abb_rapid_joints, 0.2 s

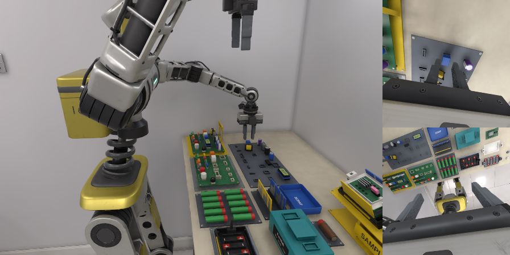R joints 148 16 -107 86 -35 98 -115, 339 -37 497, 0 0 -100, 0 -100 0, 110. L joints 78 55 -100 70 -90 69 -72, 495 405 50, 0 0 -100, 100 5 0, 27. Torso joints 475. Base. Camera 197 -693 523, 2 94 -35, 100 -3 -3
T_ROB_R: MoveAbsJ [148.3,16.4,-106.6,85.8,-35.3,97.9,-115.2], vmax, fine, tool0;
T_ROB_R: g_MoveTo 110.0;
T_ROB_L: MoveAbsJ [77.9,55.3,-100.0,69.8,-89.7,69.1,-71.9], vmax, fine, tool0;
T_ROB_L: g_MoveTo 26.6;
Set_torso [475.2];
Set_base [0.0,0.0,0.0];

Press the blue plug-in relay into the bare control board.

T_ROB_L: MoveAbsJ [77.7,55.2,-100.0,69.8,-89.8,68.8,-71.7], vmax, fine, tool0;
Set_base [0.1,-0.1,0.0];
